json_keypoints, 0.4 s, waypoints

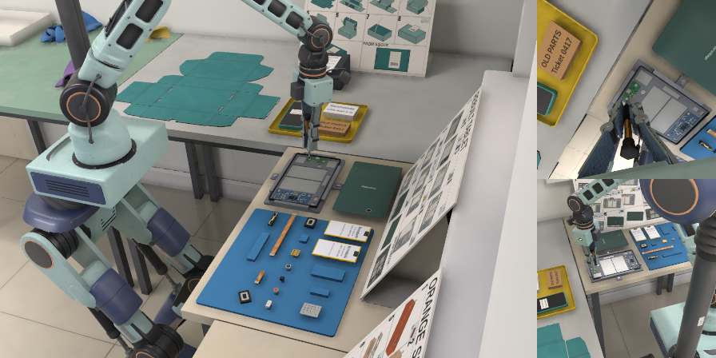R 442 272 842, -6 -5 -100, 75 -67 -1, 11. Base. Camera 889 -959 1642, -35 75 -57, 93 37 -8
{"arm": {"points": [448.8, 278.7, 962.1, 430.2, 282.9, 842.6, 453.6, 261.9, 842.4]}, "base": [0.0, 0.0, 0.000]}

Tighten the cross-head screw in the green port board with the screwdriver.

{"arm": {"points": [451.8, 266.6, 956.2, 444.4, 280.7, 836.5, 442.7, 254.5, 836.4]}}
